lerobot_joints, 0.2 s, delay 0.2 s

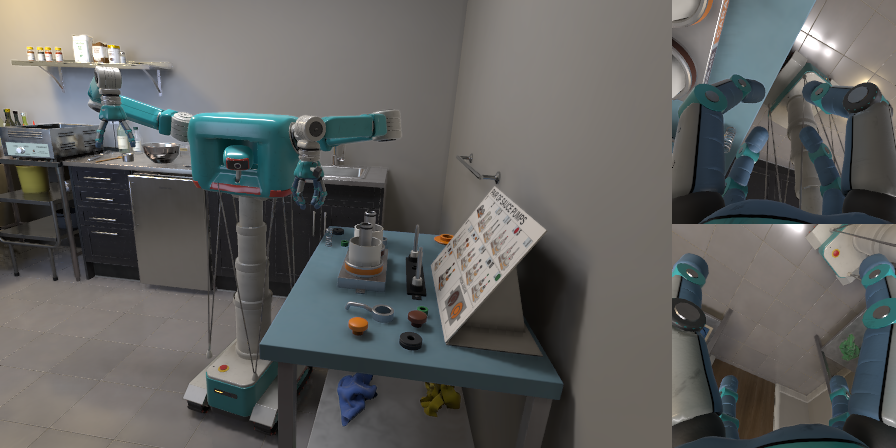R joints 83 90 -51 124 117 -103 -32, 327 -332 339, 0 0 -100, 0 100 0, 126, tips 0 -73 123, 72 0 123, 0 72 123, -72 0 123. L joints 61 95 -54 119 -79 87 32, 365 412 219, 1 0 -100, 99 -13 1, 43, tips 0 28 123, 28 0 123, 0 -28 123, -28 0 123. Torso joints 509. Base. Camera 1391 840 500, -91 -30 -29, -33 94 4
{"right_j1.pos": 83.3, "right_j2.pos": 90.1, "right_j3.pos": -51.2, "right_j4.pos": 123.6, "right_j5.pos": 117.4, "right_j6.pos": -102.8, "right_j7.pos": -32.2, "right_grip.pos": 100, "right_thumb_x.pos": 0.0, "right_thumb_y.pos": -72.6, "right_thumb_z.pos": 123.2, "right_index_x.pos": 72.4, "right_index_y.pos": 0.0, "right_index_z.pos": 123.3, "right_middle_x.pos": 0.0, "right_middle_y.pos": 72.4, "right_middle_z.pos": 123.3, "right_ring_x.pos": -72.4, "right_ring_y.pos": 0.0, "right_ring_z.pos": 123.3, "left_j1.pos": 60.7, "left_j2.pos": 95.3, "left_j3.pos": -54.1, "left_j4.pos": 119.0, "left_j5.pos": -78.8, "left_j6.pos": 87.4, "left_j7.pos": 32.1, "left_grip.pos": 34, "left_thumb_x.pos": 0.0, "left_thumb_y.pos": 27.8, "left_thumb_z.pos": 123.3, "left_index_x.pos": 28.0, "left_index_y.pos": 0.0, "left_index_z.pos": 123.1, "left_middle_x.pos": 0.0, "left_middle_y.pos": -28.2, "left_middle_z.pos": 123.2, "left_ring_x.pos": -28.0, "left_ring_y.pos": 0.0, "left_ring_z.pos": 122.9, "t1.pos": 509.2, "forward.pos": 0.0, "left.pos": 0.0, "turn_left.pos": 0.0}

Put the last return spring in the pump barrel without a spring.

{"right_j1.pos": 83.3, "right_j2.pos": 89.9, "right_j3.pos": -51.2, "right_j4.pos": 123.4, "right_j5.pos": 117.3, "right_j6.pos": -102.9, "right_j7.pos": -32.2, "right_grip.pos": 100, "right_thumb_x.pos": 0.0, "right_thumb_y.pos": -72.5, "right_thumb_z.pos": 123.2, "right_index_x.pos": 72.3, "right_index_y.pos": 0.0, "right_index_z.pos": 123.3, "right_middle_x.pos": 0.0, "right_middle_y.pos": 72.3, "right_middle_z.pos": 123.3, "right_ring_x.pos": -72.3, "right_ring_y.pos": 0.0, "right_ring_z.pos": 123.3, "left_j1.pos": 60.6, "left_j2.pos": 95.3, "left_j3.pos": -54.1, "left_j4.pos": 119.1, "left_j5.pos": -78.9, "left_j6.pos": 87.3, "left_j7.pos": 32.1, "left_grip.pos": 34, "left_thumb_x.pos": 0.0, "left_thumb_y.pos": 28.5, "left_thumb_z.pos": 123.1, "left_index_x.pos": 28.2, "left_index_y.pos": 0.0, "left_index_z.pos": 122.9, "left_middle_x.pos": 0.0, "left_middle_y.pos": -28.9, "left_middle_z.pos": 123.0, "left_ring_x.pos": -28.4, "left_ring_y.pos": 0.0, "left_ring_z.pos": 122.9, "t1.pos": 509.2, "forward.pos": -62.8, "left.pos": -11.7, "turn_left.pos": 9.8}
